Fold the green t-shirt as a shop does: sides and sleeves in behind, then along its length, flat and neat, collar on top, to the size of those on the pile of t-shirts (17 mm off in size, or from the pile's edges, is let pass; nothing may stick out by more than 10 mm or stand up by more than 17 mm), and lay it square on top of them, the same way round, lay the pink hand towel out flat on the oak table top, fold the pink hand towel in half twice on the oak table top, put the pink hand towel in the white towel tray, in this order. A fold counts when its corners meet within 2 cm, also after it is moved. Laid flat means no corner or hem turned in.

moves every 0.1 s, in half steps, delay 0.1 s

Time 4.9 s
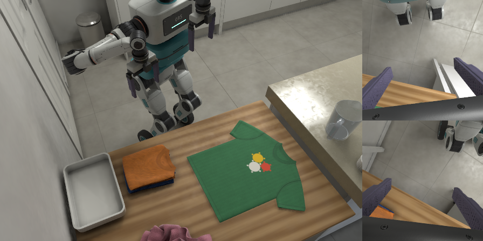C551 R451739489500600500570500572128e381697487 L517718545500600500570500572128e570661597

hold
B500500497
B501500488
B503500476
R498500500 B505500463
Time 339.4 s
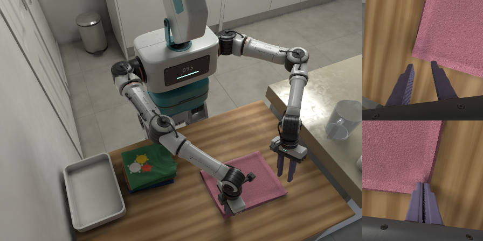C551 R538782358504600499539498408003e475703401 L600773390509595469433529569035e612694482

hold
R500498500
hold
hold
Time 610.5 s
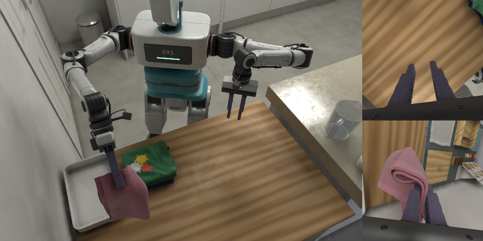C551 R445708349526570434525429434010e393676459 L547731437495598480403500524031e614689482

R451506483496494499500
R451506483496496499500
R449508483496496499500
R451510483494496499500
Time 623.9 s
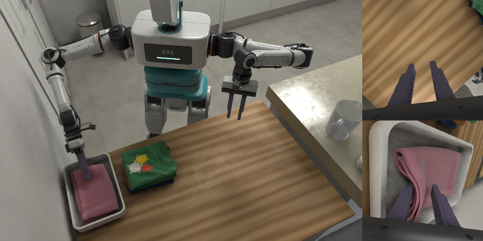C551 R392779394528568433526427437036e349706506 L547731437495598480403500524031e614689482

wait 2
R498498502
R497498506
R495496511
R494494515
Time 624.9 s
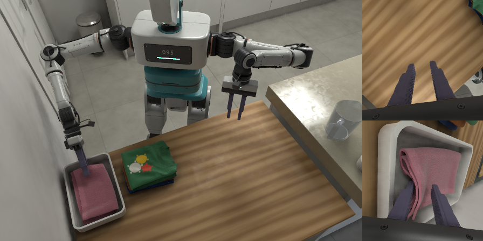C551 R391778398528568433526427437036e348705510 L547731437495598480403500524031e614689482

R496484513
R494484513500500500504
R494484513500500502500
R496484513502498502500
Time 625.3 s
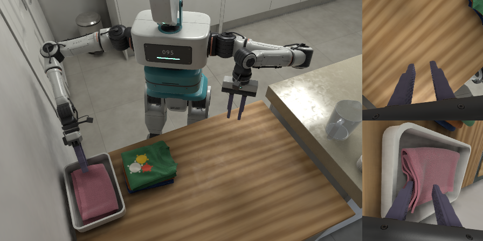C551 R389774401528569433526427436040e347703513 L547731437495598480403500524031e614689482

R495484511504500501500
R497486510506500501504
R497486508
R495486507504500501500
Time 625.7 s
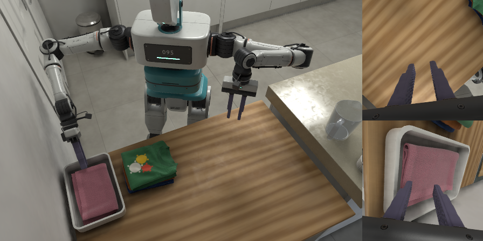C551 R388771403527571435527430434044e346701515 L547731437495598480403500524031e614689482

R497488506504500501500
R499490504504500501505
R499490504505500503500
R499486504506500503508
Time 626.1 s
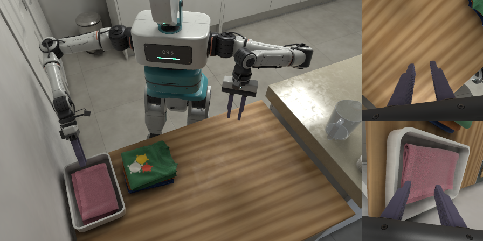C551 R387768405527573437528432432049e346700516 L547731437495598480403500524031e614689482

R497480506513500504500
R495472509517500508510
R495466509519500509500
R495466509521500509509e504480469
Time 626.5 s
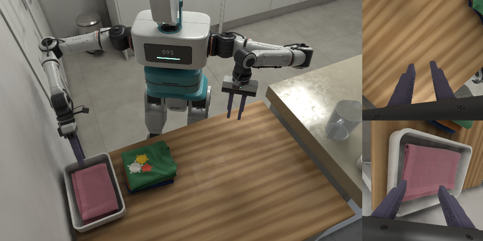C551 R387764406524579444531439427067e347699514 L547731437495598480403500524031e614689482

R493466511521500509500
R493468511519500507504
R497476508515500506500
R499484504511500505500
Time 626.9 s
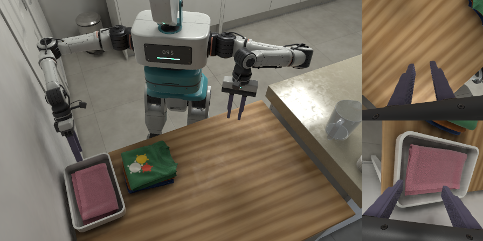C551 R385756409518588457534453419080e348695509 L547731437495598480403500524031e614689482

hold
hold
hold
R500500500
R500500500500500500497
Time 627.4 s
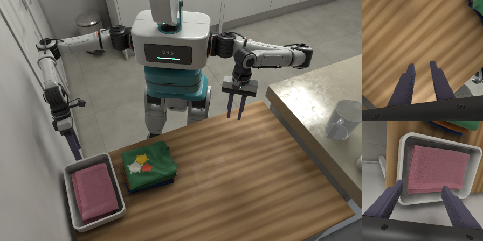C551 R385754409516591461535458416080e348694506 L547731437495598480403500524031e614689482

R500502498502506500497
R497504496504512499500
R499506496504520497500
R499508494506528497500
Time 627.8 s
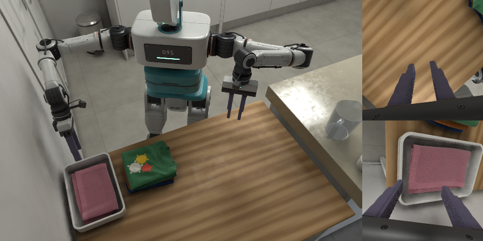C551 R385755409514591461527459413077e349694505 L547731437495598480403500524031e614689482

R499512494508532497492
R499512494508534497487
R499512494508536497500
R499510494508536497495
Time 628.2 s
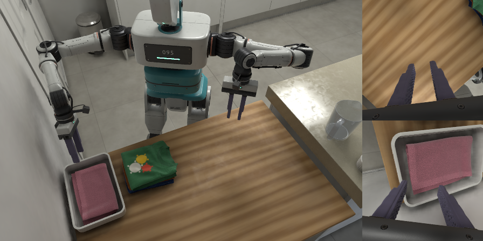C551 R385757407508593464506463407064e350694502 L547731437495598480403500524031e614689482

R499512492508536497500
R497512492508534497495
R499512494508534497500
R497510494508536497495e514492472
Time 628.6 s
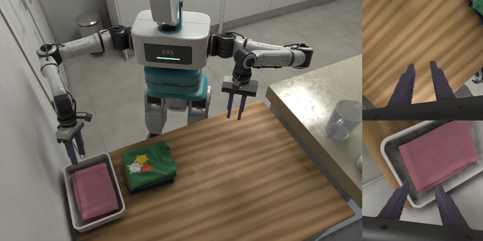C551 R385760406501595468480469407054e352694496 L547731437495598480403500524031e614689482

R499510494508536497500
R499510492508536497496
R499512492507534495500
R499512494507534495495
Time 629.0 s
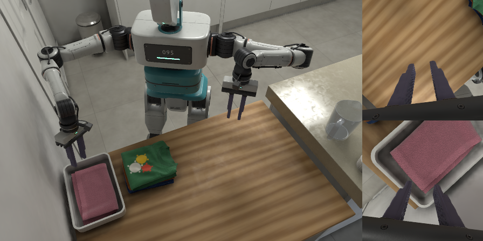C551 R384762404495597475455475414045e355693490 L547731437495598480403500524031e614689482

R497512492508536497500
R495516491508536499496
R490522489506534499500
R486528488506534499495
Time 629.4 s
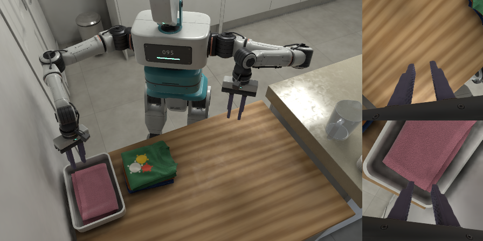C551 R384765403492598482433481428036e359694484 L547731437495598480403500524031e614689482

R484530484506536501500
R483532482504536501497
R482532484504534501500
R482528486504530501500
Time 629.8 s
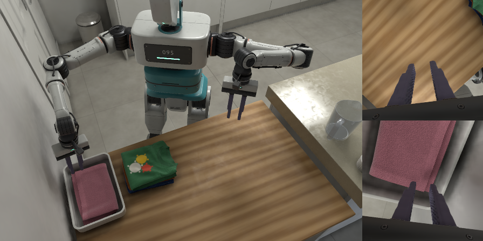C551 R380772399488599489416484448028e363697478 L547731437495598480403500524031e614689482

R488522489504524501500
R493514493502516502500
R495506495500508502500
R498502498500502502497
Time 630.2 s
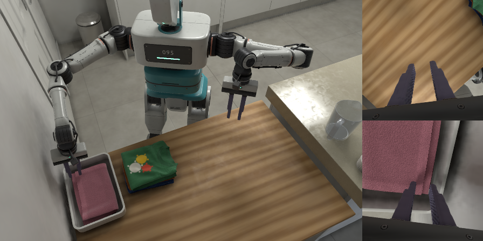C551 R378776397486599494409485461028e368699473 L547731437495598480403500524031e614689482

R500500500500500500497
R500500500498500500497
hold
R500500500500500500500
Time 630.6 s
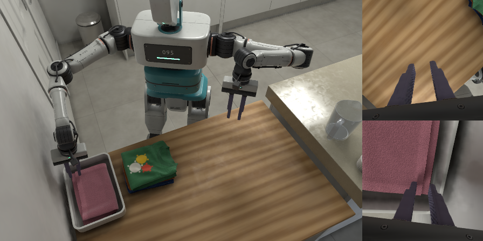C551 R377776397485599493409484462025e368699473 L547731437495598480403500524031e614689482

hold
hold
R500502500
R498506500
R498510500
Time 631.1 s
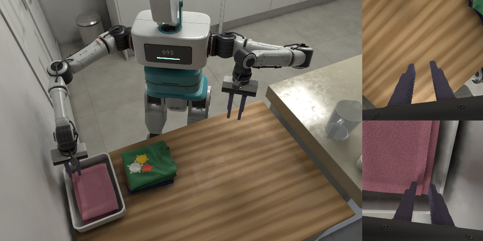C551 R377776397485599494409484462025e368699473 L547731437495598480403500524031e614689482

R500512502502500498500
R500514502
R500516500
R500514500
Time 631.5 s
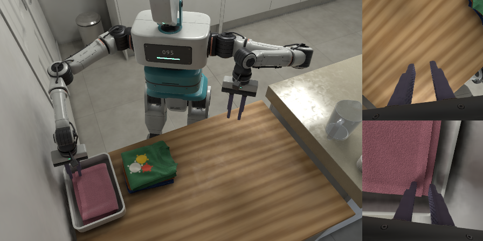C551 R377779397486599495409485462025e368700473 L547731437495598480403500524031e614689482

R500512502
R500510502500500498500
R500508502
R500504500
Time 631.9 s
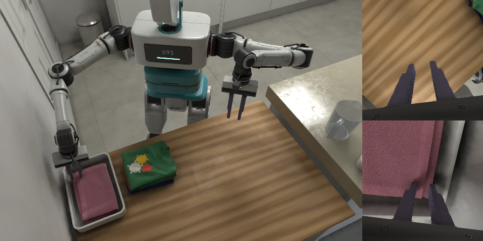C551 R377782398487599494409486462025e368701473 L547731437495598480403500524031e614689482

hold
R500502500
hold
R500502500500500500497
hold
R502502502500500500494
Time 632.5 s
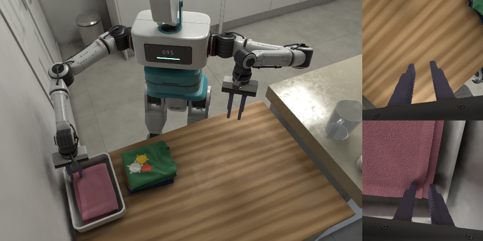C551 R377782398487599494409486462025e368702473 L547731437495598480403500524031e614689482

R504502501
R504500501500500500496
R504500501
R502500502500500500497
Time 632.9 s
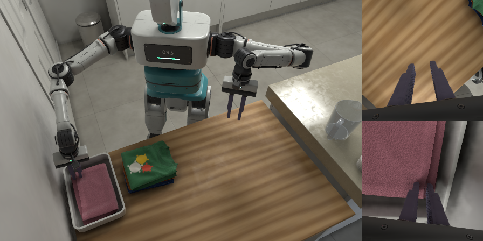C551 R378782398487599494409486462015e368702473 L547731437495598480403500524031e614689482

R504502501
R504502501
hold
hold
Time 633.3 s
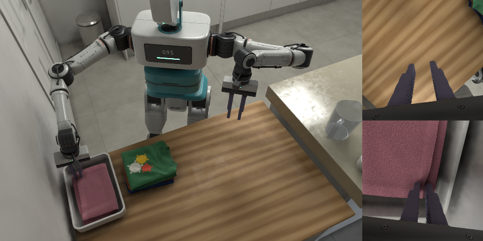C551 R379782398487599494409486462012e368702473 L547731437495598480403500524031e614689482

hold
R498500500500500500504
R496500499500500500509
R496500499
R496500499500500500513
R496500499
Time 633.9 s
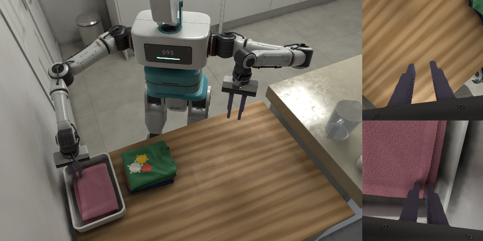C551 R378782398487599494409486462021e368702473 L547731437495598480403500524031e614689482

R494500497
hold
hold
R500502500
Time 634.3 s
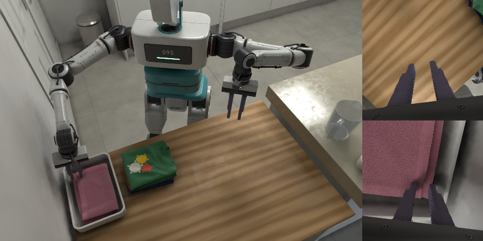C551 R377782398487599494409486462025e368702473 L547731437495598480403500524031e614689482

R500504500
hold
R500504500
R500504500
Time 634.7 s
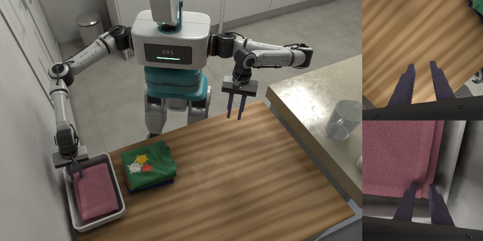C551 R378782398487599494409486462025e368702473 L547731437495598480403500524031e614689482

hold
hold
R500500500
R500498500
R500494500
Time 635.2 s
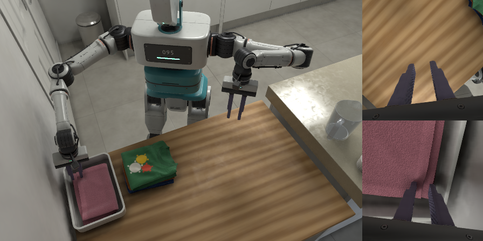C551 R378782398487599494409486462025e368702473 L547731437495598480403500524031e614689482

R500490500500500500503
R500490500
R502492502502500498508
R506494503503500494500
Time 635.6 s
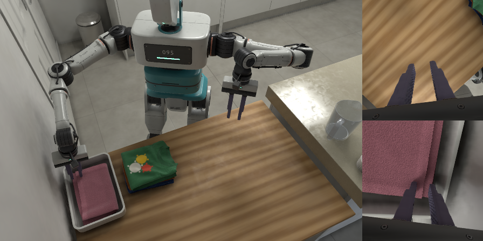C551 R378780398488599495409487462026e368701473 L547731437495598480403500524031e614689482

R508496503503500492508
R506504503503500492500
R504510501503500494500
R504514499
